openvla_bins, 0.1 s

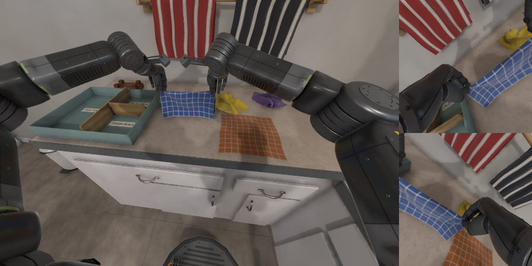R 53 -171 563, 2 60 80, 7 -80 59, 0, tips 16 48 121, 19 60 125, 4 59 124, -12 54 122, -28 56 109. L -163 -189 584, 3 60 80, -19 79 -59, 0, tips 17 -47 121, 21 -60 126, 4 -53 123, -12 -51 122, -27 -53 109. Base. Head 8 42. Camera 425, 0 -72 -70

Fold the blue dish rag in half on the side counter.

128 128 128 128 128 128 0 128 128 128 128 128 128 128 128 128 128 128 128 128 128 128 128 128 128 129 128 128 0 128 128 128 128 128 128 128 128 128 128 128 128 128 128 128 128 128 128 128 128
